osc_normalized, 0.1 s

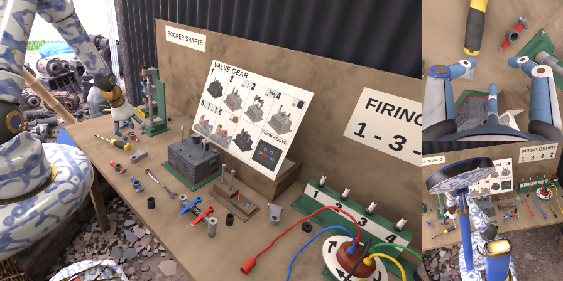R 458 198 81, 31 1 -95, 95 10 31, 65, tips 0 -41 146, 35 20 147, -35 20 146. Base. Camera 85 -620 609, 61 58 -54, 72 -69 7

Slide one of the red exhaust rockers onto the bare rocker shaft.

[-0.120, -0.107, -0.011, -0.014, 0.102, 0.019, 0.08, 0.000, 0.000, 0.000, 0.000, 0.000, 0.000, 0.000, 0.000, 0.000, 0.000, 0.000, 0.000]
